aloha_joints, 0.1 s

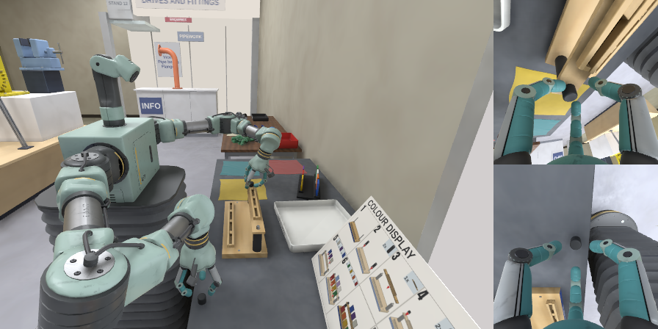R joints 86 67 -102 141 -134 97 77, 310 -283 62, 1 0 -100, -86 50 0, 50, tips 0 -33 147, 29 16 147, -29 16 146. L joints 91 33 -95 86 -123 129 -113, 476 213 128, -34 11 -93, -49 -87 7, 43, tips 0 31 147, 21 -14 143, -27 -15 147. Torso joints 342. Base. Camera 406 -779 617, 5 93 -37, 100 -5 1
[1.595, 0.578, -1.663, 1.500, -2.143, 2.248, -1.967, 0.30, 0.000, 0.031, 0.147, 0.021, -0.014, 0.143, -0.027, -0.015, 0.147, 1.504, 1.161, -1.786, 2.467, -2.331, 1.699, 1.337, 0.35, 0.000, -0.033, 0.147, 0.029, 0.016, 0.147, -0.029, 0.016, 0.146, 0.342, 0.000, 0.000, 0.000]

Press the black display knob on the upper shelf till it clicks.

[1.584, 0.576, -1.672, 1.487, -2.147, 2.243, -1.973, 0.44, 0.000, 0.032, 0.147, 0.046, -0.033, 0.149, -0.027, -0.015, 0.147, 1.506, 1.157, -1.785, 2.464, -2.329, 1.701, 1.337, 0.35, 0.000, -0.033, 0.147, 0.029, 0.016, 0.147, -0.028, 0.016, 0.146, 0.341, 0.000, 0.000, 0.000]
